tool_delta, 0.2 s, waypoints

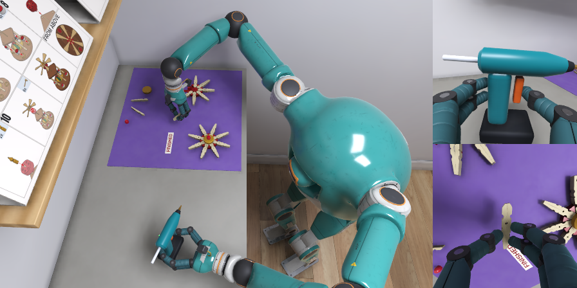R -159 1005 838, -1 100 -1, 80 0 -60, 8, tips 0 -11 145, 12 16 147, -12 12 146. L -145 952 313, -92 8 38, 38 1 92, 46, tips 0 32 145, 12 -31 147, -12 -31 147. Base. Camera 1067, -1 82 57, 100 1 0

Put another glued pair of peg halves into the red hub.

R544457503501500532492t500507497i500495499m500494498 L500500500500500500485t500494499i500504500m500504500 B500500500
